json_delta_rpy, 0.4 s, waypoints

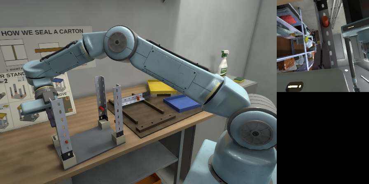R 579 237 182, -67 24 -71, -34 -94 0, 2. Base. Camera 90 480 480, 52 -77 -38, -83 -56 -1

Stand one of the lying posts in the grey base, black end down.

{"arm": {"position": {"x": -0.2, "y": 1.1, "z": -16.5}, "rotation": {"roll": 0.0, "pitch": 0.1, "yaw": 0.0}, "grip": 0.00}}
